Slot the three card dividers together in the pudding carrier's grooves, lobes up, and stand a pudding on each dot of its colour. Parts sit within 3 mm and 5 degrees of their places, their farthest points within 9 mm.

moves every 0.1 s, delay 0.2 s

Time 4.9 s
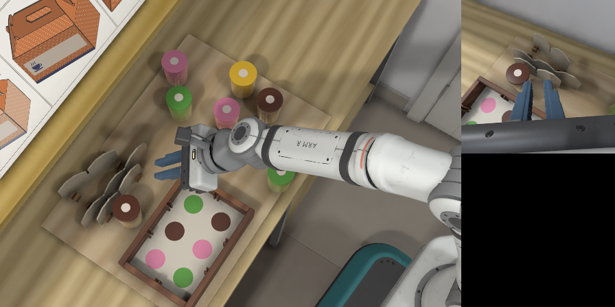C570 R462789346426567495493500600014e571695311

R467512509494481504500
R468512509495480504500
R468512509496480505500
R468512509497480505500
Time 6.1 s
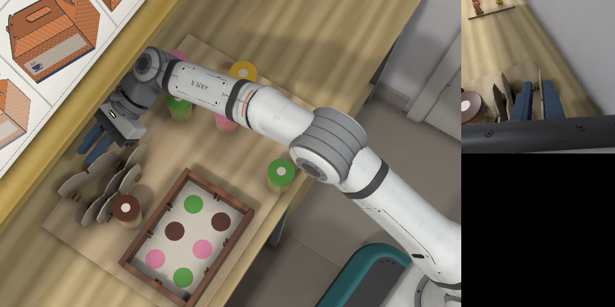C570 R428803357436555446436500576014e537738339

hold
hold
hold
hold
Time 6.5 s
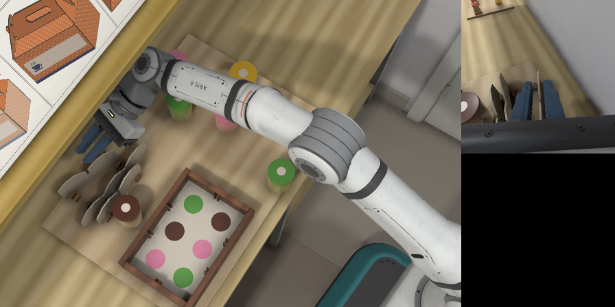C570 R428803357436555446436500577014e537738339

hold
hold
hold
R500500500
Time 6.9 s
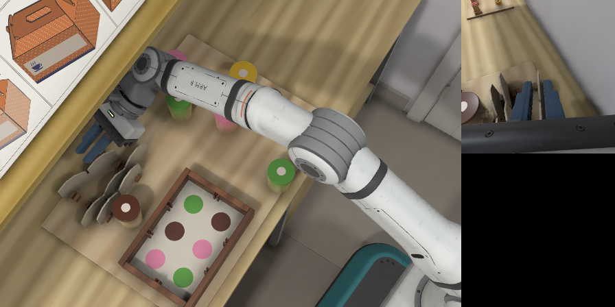C570 R428803357436555446436500577014e537738339

hold
hold
hold
hold
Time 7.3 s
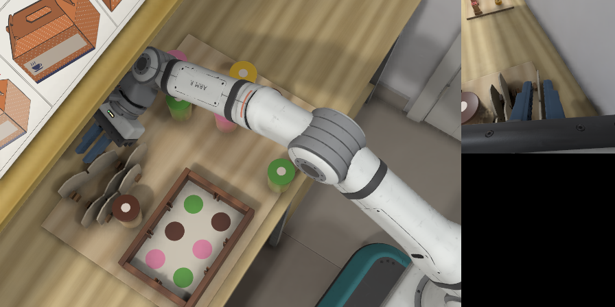C570 R428803357436555446436500577014e537738339

hold
R497503498
R494508495
R490516490
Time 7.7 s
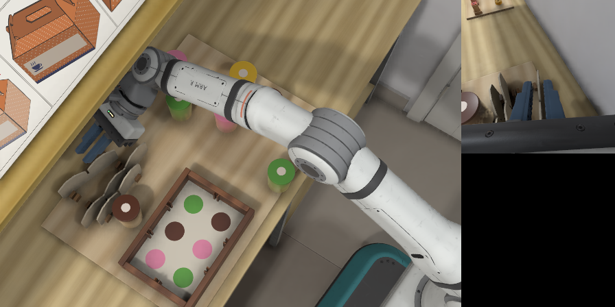C570 R427803357436555446436500577014e537738339

R488520489
R490522491
R495521495
R499519498
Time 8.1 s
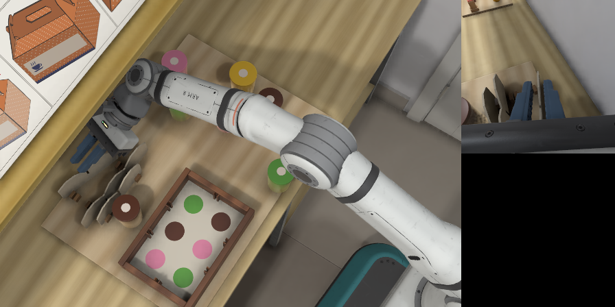C570 R423811353436555446436500577014e533743338

R500519499
R500517500
R500514500500500500486
R500508500
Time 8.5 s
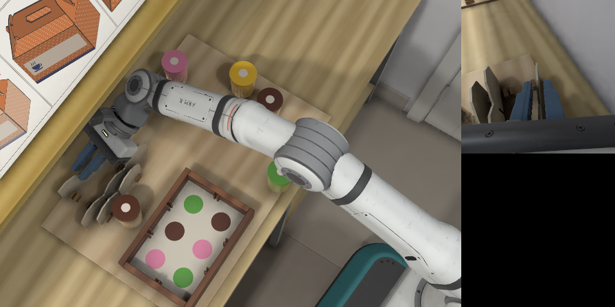C570 R423819353436555446436500577014e532747338

R500504500
hold
hold
hold
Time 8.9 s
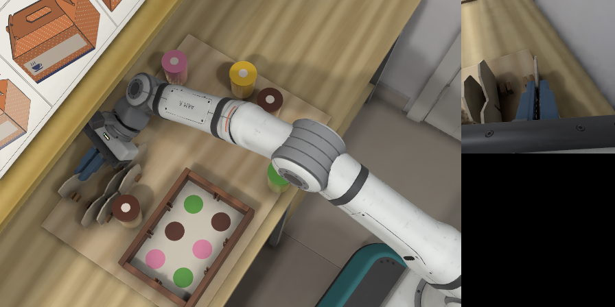C570 R423821353436554446436500577003e531749339

hold
hold
hold
R500496500
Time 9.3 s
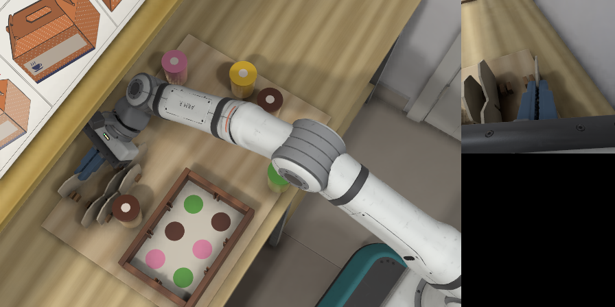C570 R423821353436554446436500577002e531749339

R500492500
R500487500
R501484500
R501479500
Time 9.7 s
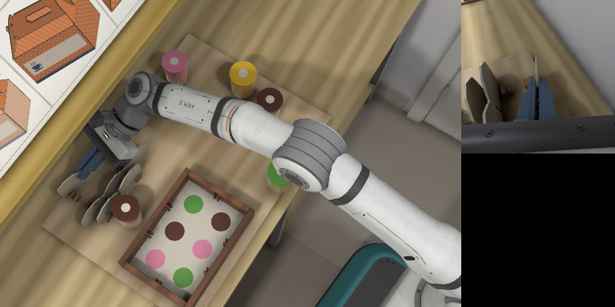C570 R423818353436555446436500577002e532747338

R501473499
R504466497500504498500
R508463494501509495500
R512469491501514493500
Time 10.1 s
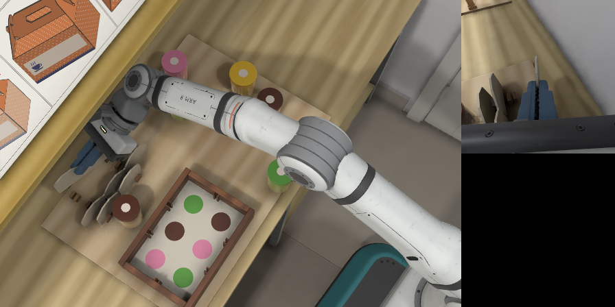C570 R423809353435555447437501578002e534741337

R514480489501516492500
R515490489500518491500
R516493488500518491500
R518495487501518492500
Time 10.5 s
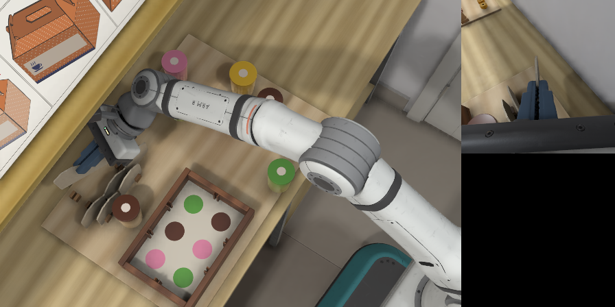C570 R428799349432562462455506589002e542723328

R519496486501518493500
R521497486502519494500
R521497485502519495500
R522497484502519496500
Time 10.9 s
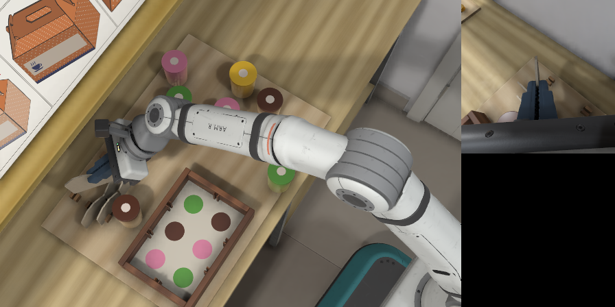C570 R435797343431569481480508598002e549711318

R522497484502519497500
R524497484503520499500
R525496483504520501500
R525495481504519503500
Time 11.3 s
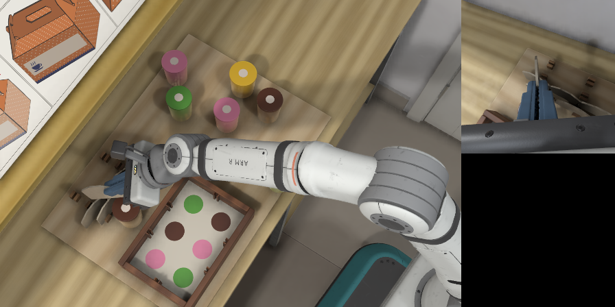C570 R444796337431572502508505600002e558702308

R526495481504518504500
R527497481504518506500
R527499481504517508500
R527504479504516510500
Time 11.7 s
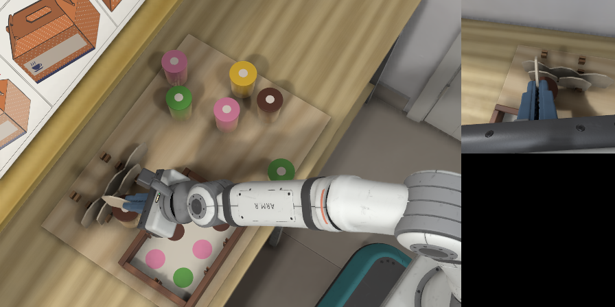C570 R455794329430567524533501594002e566695298

R527509479504515510500
R526517480504512509500
R523523482504509506500
R517524487
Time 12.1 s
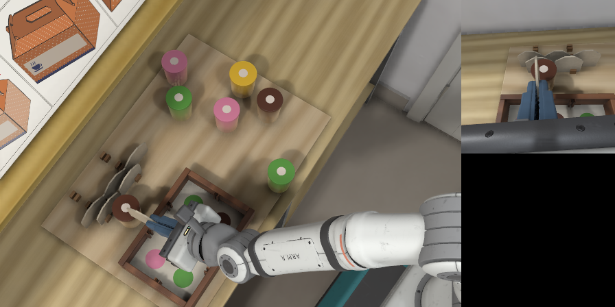C570 R465797321428556542551501586002e568694291

R510518492501502499500
R504510497
R501504500
hold
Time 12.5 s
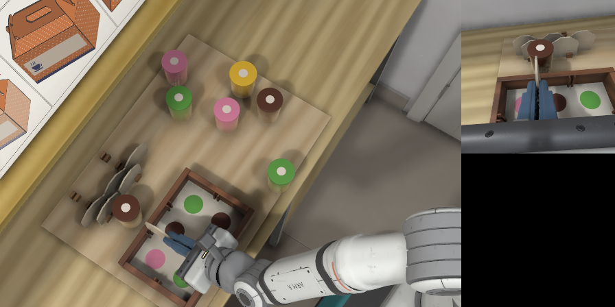C570 R470805317430554546555500584002e564696289

hold
hold
hold
hold
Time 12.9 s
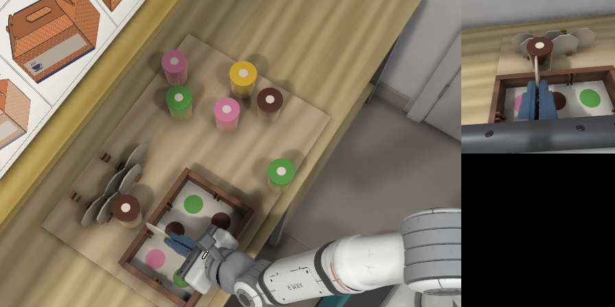C570 R470805317430554546555500584002e564696289

hold
hold
R500502499
R499503499
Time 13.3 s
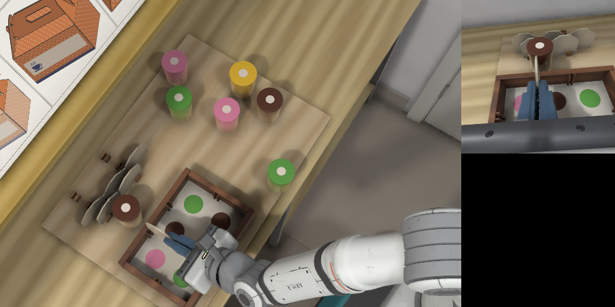C570 R470805317430554546555500584002e564696289

R498506499
R498507499
R498508499
R499507499500499500500
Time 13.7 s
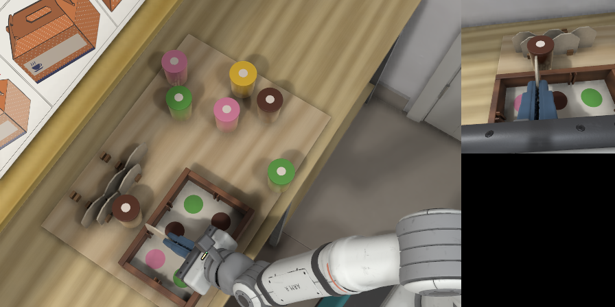C570 R470807317430554546555500584002e562697289

R500507499
R501508500
R500510500
R500513500
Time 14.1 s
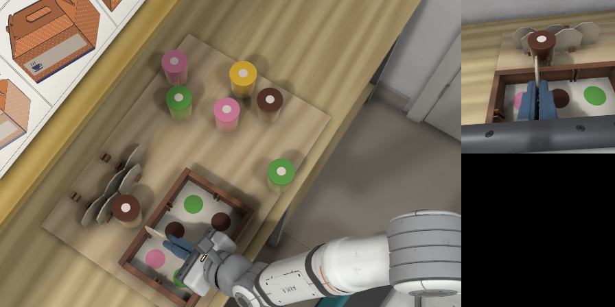C570 R469810316429554545554500584002e559698289

R500514500
R500514500
R500511500
R500509500
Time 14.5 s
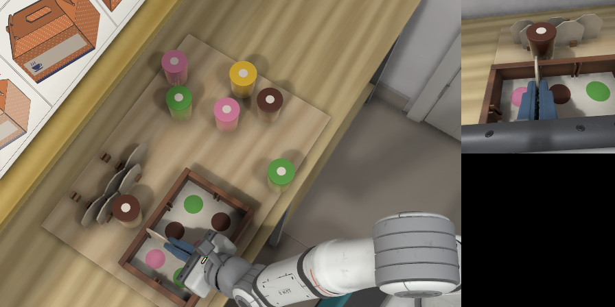C570 R469815316429554545554500584002e555701289

R500507500
R500505500
hold
hold
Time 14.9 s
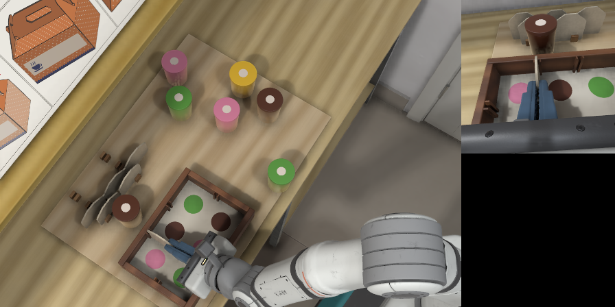C570 R469818316429554545554500584002e553702289

hold
hold
hold
hold
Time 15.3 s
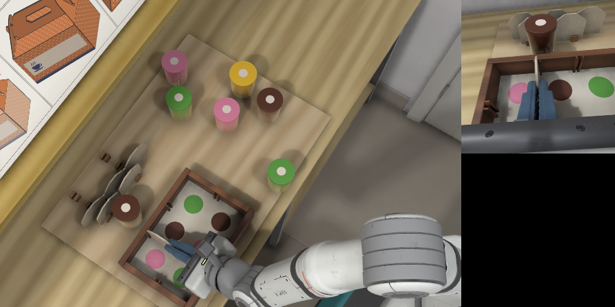C570 R469818316429554545554500584002e553702289

R500500500
hold
hold
hold
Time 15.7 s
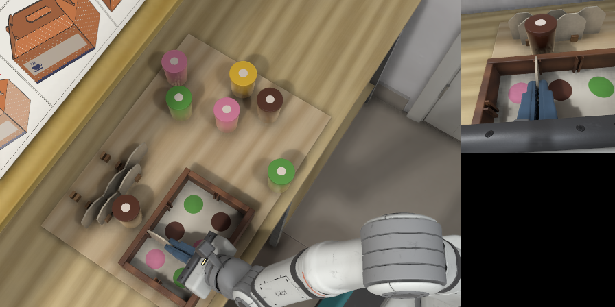C570 R469818316429554545554500584002e553702289

R500500500500500500511
hold
hold
hold
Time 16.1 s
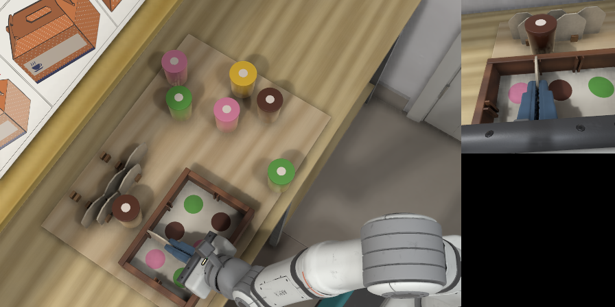C570 R469818316429554545554500584009e553702289

hold
R500495500
R500490500500499500500
R499483501499496496500
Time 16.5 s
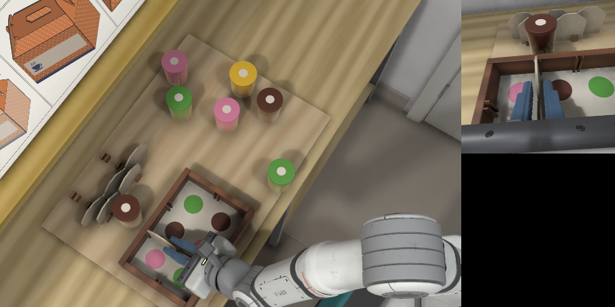C570 R469817316429554545554500584013e553702289

R498478502498492491495
R495478507497488488500
R493483511497486487500
R491492515497486487500
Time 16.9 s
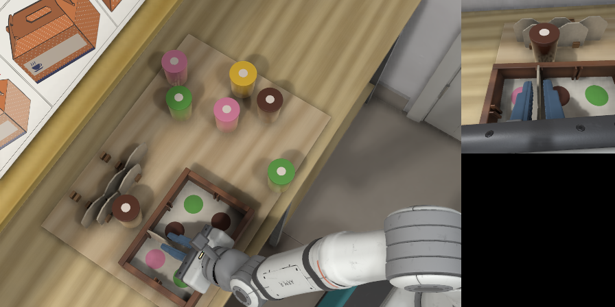C570 R468810317431562537545497589010e562697292

R490497515496485487500
R489500515495484489500
R490502516495484490500
R491503516495483491500
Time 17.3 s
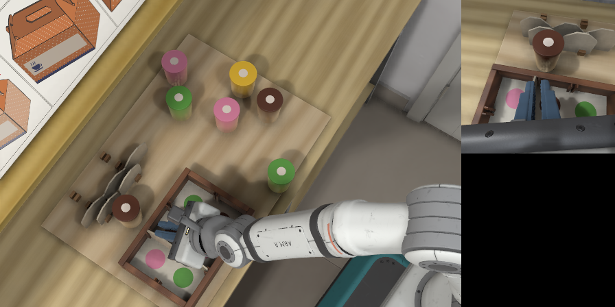C570 R465808323437575520525496597007e565696298

R491502514494482493500
R490500513494481496500
R490500513494481497500
R490500513494481499500
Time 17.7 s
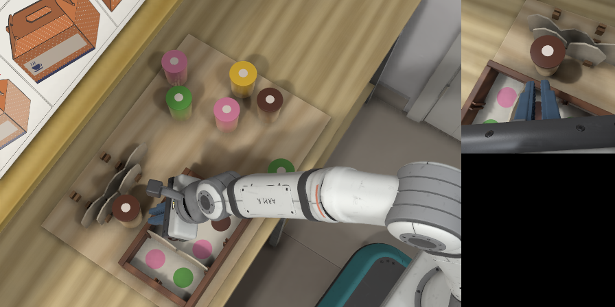C570 R461809330443582499501502600007e561699306

R491500513494481500500
R492500512494482502500
R491499512494482503500
R491499512494482504500
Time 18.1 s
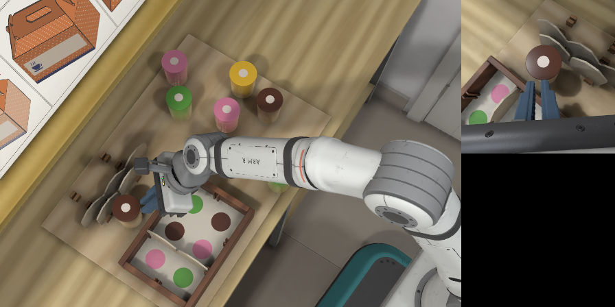C570 R457809335446581478475510596007e556704315

R492499511494482505500
R493499511494482507500
R493499510495482508500
R493499511495482508500
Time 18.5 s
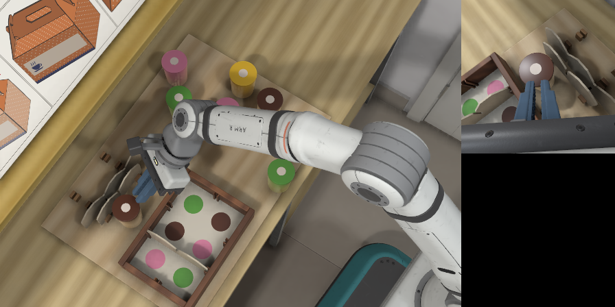C570 R454808339449575458451515586007e551712324

R493498510495483509500
R493498510495484510500
R493498510496484511500
R492499512497485511500
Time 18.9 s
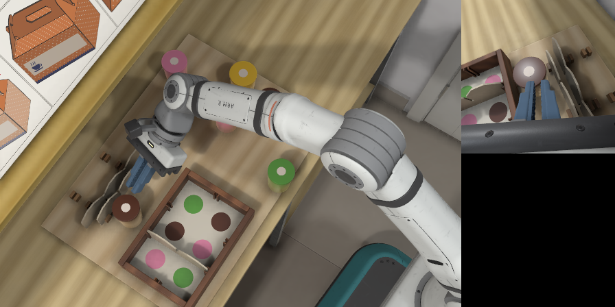C570 R451808344453566441430513570007e546722332

R490499515498486512500
R491499516499490510500
R492499514500494507500
R495499508
